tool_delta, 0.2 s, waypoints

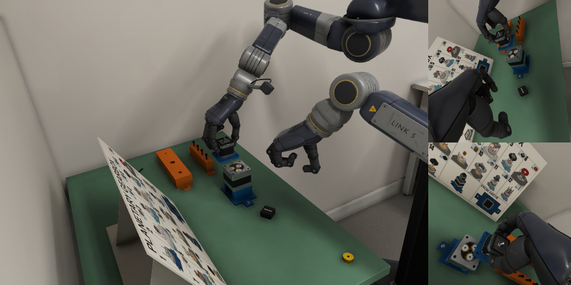R -13 452 824, -1 100 0, -90 0 -44, 36, tips 15 20 124, 23 71 125, 6 71 125, -10 42 56, -22 41 51. L 140 436 650, 0 100 0, 87 0 -49, 27, tips 16 -18 107, 16 -76 108, 6 -44 74, -10 -40 66, -22 -39 60. Base. Camera 607, -4 47 88, 100 9 0

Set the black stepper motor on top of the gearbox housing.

R526486505500500500485t502521495i499490498m500489497r500500500l501499500 L500500500500500500501t500500500m500500500r500500500l500500500 B500500500
